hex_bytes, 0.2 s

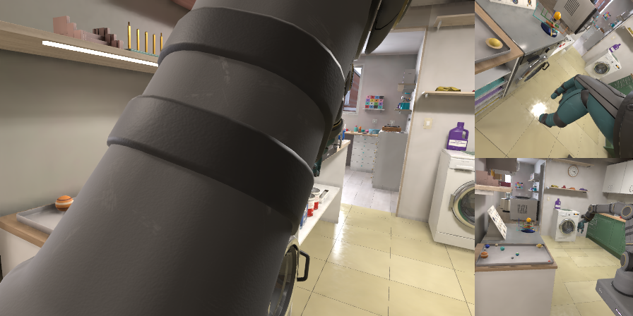R 143 147 541, -11 99 -6, 39 10 91, 24, tips 12 14 104, 13 64 105, 5 37 62. Base. Camera 348, 1 18 98, 100 -5 0

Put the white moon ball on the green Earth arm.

800800800800800800B3A8008008008008008008008008007FF900800
